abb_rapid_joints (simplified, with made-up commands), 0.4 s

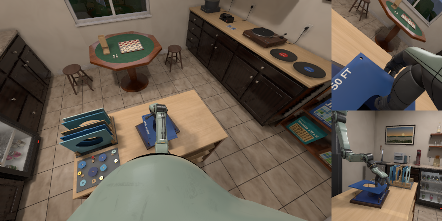R joints 5 18 77 13 -59 -22, 700 -2 102, 2 -1 -100, 97 24 1, 63, tips 19 14 149, 30 97 150, 8 96 150, -14 52 67. Torso joints 801. Base. Camera 103 -11 972, 59 -9 -81, -15 -99 0
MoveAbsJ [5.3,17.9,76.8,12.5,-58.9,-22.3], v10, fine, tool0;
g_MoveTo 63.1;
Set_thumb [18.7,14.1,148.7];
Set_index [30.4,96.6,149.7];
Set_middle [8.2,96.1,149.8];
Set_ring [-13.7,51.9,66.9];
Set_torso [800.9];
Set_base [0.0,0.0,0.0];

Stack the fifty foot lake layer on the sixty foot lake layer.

MoveAbsJ [4.1,16.5,78.9,-7.9,-58.5,10.9], v300, fine, tool0;
g_MoveTo 48.2;
Set_thumb [21.9,56.0,138.7];
Set_index [28.9,74.4,146.2];
Set_middle [7.7,76.7,145.4];
Set_ring [-13.6,52.0,66.8];
